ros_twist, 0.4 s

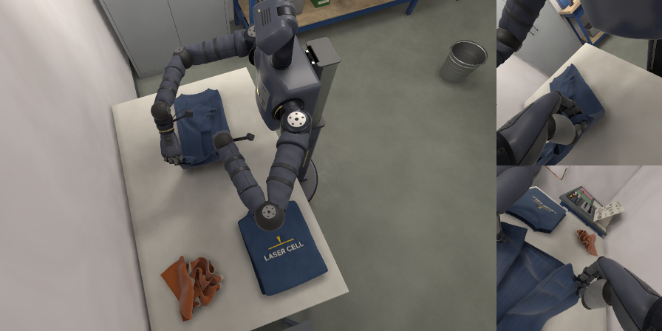R 515 93 1002, 1 2 -100, 6 100 2, 0, tips 14 51 119, 19 59 126, 4 57 125, -13 51 121, -28 54 109. L 308 110 999, 1 9 -100, 6 99 9, 1, tips 18 -44 122, 23 -60 126, 4 -60 125, -13 -55 122, -28 -55 109. Base. Camera 362 736 2113, -9 -42 -90, -96 28 -4

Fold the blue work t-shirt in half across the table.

right_twist: {linear: {x: -0.007, y: -0.155, z: 0.065}, angular: {x: 0.06, y: -0.01, z: 0.00}}
right_gripper: {position: 0.000}
right_thumb: {thumb_x: 0.000, thumb_y: 0.000, thumb_z: 0.000}
right_index: {index_x: 0.000, index_y: 0.000, index_z: 0.000}
right_middle: {middle_x: 0.000, middle_y: 0.000, middle_z: 0.000}
right_ring: {ring_x: 0.000, ring_y: 0.000, ring_z: 0.000}
right_little: {little_x: 0.000, little_y: 0.000, little_z: 0.000}
left_twist: {linear: {x: -0.011, y: -0.158, z: 0.066}, angular: {x: 0.09, y: 0.01, z: 0.00}}
left_gripper: {position: 0.000}
left_thumb: {thumb_x: 0.000, thumb_y: 0.000, thumb_z: 0.000}
left_index: {index_x: 0.000, index_y: 0.000, index_z: 0.000}
left_middle: {middle_x: 0.000, middle_y: 0.000, middle_z: 0.000}
left_ring: {ring_x: 0.000, ring_y: 0.000, ring_z: 0.000}
left_little: {little_x: 0.000, little_y: 0.000, little_z: 0.000}
cmd_vel: {linear: {x: 0.000, y: 0.000}, angular: {z: 0.000}}
